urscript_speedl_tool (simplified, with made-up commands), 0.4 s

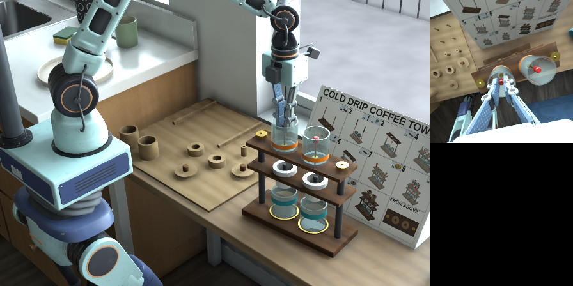R 134 845 1450, 0 100 0, 69 0 -72, 13. Base. Camera 1881, -2 53 85, 100 4 0

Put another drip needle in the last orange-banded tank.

speedl(in_tool([0.000, 0.000, -0.005, 0.00, 0.00, 0.00]), a=5)
rq_move(204)
set_base([0.000, 0.000, 0.000])
